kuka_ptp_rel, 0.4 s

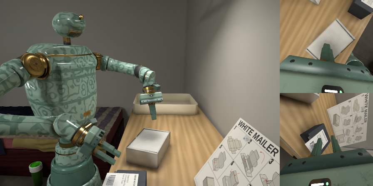R joints 23 71 -46 121 21 -39 -13, 495 -300 145, 81 23 -54, 54 3 84, 30. L joints 81 24 -82 93 91 -81 34, 537 20 182, 27 -32 -91, -84 -54 -6, 0. Torso joints 363. Base. Camera 786 -781 502, -36 90 -23, 93 37 -1

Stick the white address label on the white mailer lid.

R: PTP_REL {A1 -30.51, A2 2.50, A3 21.78, A4 -0.53, A5 -43.32, A6 13.63, A7 22.35}
L: PTP_REL {A1 -1.43, A2 0.97, A3 0.47, A4 1.16, A5 -5.50, A6 2.91, A7 5.67}
L: GRIP(0.1)
